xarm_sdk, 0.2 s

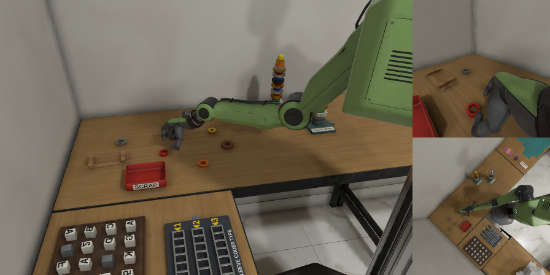R 680 -69 30, 24 46 -86, 89 -46 0, 27, tips 16 18 107, 16 76 108, 6 44 74, -10 40 67. Base. Camera 93 696 704, 40 -72 -56, -88 -47 -2
arm.set_servo_cartesian([680.2, -68.7, 30.4, 179.7, -30.9, 63.0])
arm.set_gripper_position(237)
arm.move_thumb(16.1, 18.2, 106.6)
arm.move_index(16.2, 76.1, 107.5)
arm.move_middle(6.5, 43.9, 74.2)
arm.move_ring(-9.8, 40.3, 66.5)
base.move(0.0, 0.0, 0.0)

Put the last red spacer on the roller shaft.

arm.set_servo_cartesian([687.7, -52.7, 17.1, 179.9, -31.3, 64.0])
arm.set_gripper_position(234)
arm.move_thumb(16.3, 18.0, 106.1)
arm.move_index(15.9, 76.8, 107.9)
arm.move_middle(6.5, 44.0, 74.2)
arm.move_ring(-9.8, 40.4, 66.5)
